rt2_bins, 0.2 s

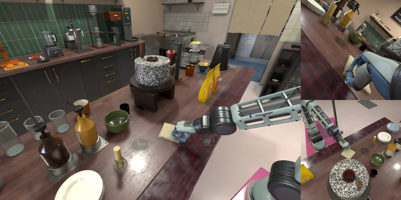R 622 218 916, 21 14 -97, 82 51 25, 0, tips 15 31 91, 17 42 92, 5 37 60, -8 34 53, -17 33 48. Camera 323 547 1406, 71 -45 -54, -54 -84 -1

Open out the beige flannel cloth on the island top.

0 133 128 137 128 128 128 253 128 128 128 128 128 128 128 128 126 128 128 127 128 128 127
